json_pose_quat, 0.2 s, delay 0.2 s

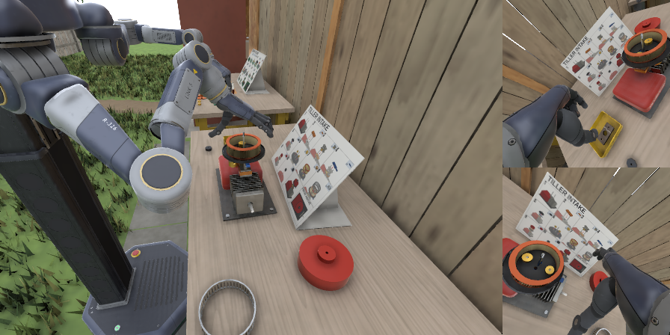R 474 -98 309, -1 0 -100, 100 -4 -1, 96, tips 15 -36 106, 21 130 107, 4 130 108, -12 131 105, -30 124 85. L 459 311 323, 0 0 -100, -91 41 0, 30, tips 15 -16 125, 15 -78 125, 7 -44 74, -10 -40 66, -21 -39 60. Base. Camera 380 -688 606, 18 81 -56, 98 -20 1
{"right": {"position": [0.474, -0.098, 0.309], "rotation": [0.005, -0.720, -0.694, 0.005], "gripper": 0.096, "thumb": [0.015, -0.036, 0.106], "index": [0.021, 0.130, 0.107], "middle": [0.004, 0.130, 0.108], "ring": [-0.012, 0.131, 0.105], "little": [-0.030, 0.124, 0.085]}, "left": {"position": [0.459, 0.311, 0.323], "rotation": [0.001, 0.541, -0.841, 0.001], "gripper": 0.030, "thumb": [0.015, -0.016, 0.125], "index": [0.015, -0.078, 0.125], "middle": [0.007, -0.044, 0.074], "ring": [-0.010, -0.040, 0.066], "little": [-0.021, -0.039, 0.060]}, "base": [0.000, 0.000, 0.000]}

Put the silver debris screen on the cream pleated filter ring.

{"right": {"position": [0.451, -0.184, 0.265], "rotation": [0.005, -0.740, -0.673, 0.004], "little": [-0.031, 0.125, 0.083]}, "left": {"position": [0.459, 0.310, 0.323], "rotation": [0.000, 0.541, -0.841, 0.001], "index": [0.015, -0.078, 0.126], "little": [-0.021, -0.039, 0.059]}}
